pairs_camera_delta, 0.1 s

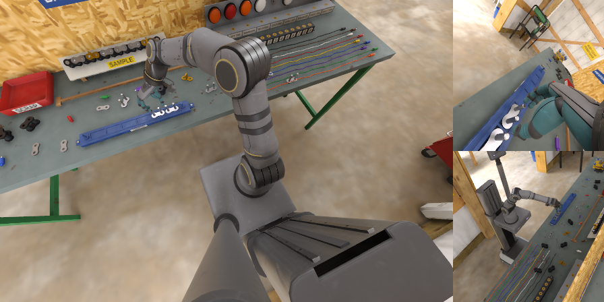R -292 -184 616, -1 31 95, -92 38 -13, 44, tips 12 11 105, 21 67 105, 5 67 105. Base. Camera 579, 0 -36 -93

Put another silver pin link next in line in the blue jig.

position x=+53 y=-37 z=+6 rotation rx=-0.8 ry=-0.3 rz=-0.9 grip=+4 thumb thumb_x=+1 thumb_y=-1 thumb_z=+0 index index_x=-1 index_y=+3 index_z=+0 middle middle_x=+1 middle_y=+2 middle_z=+0 | base forward=+0 left=+0 turn_left=+0.0
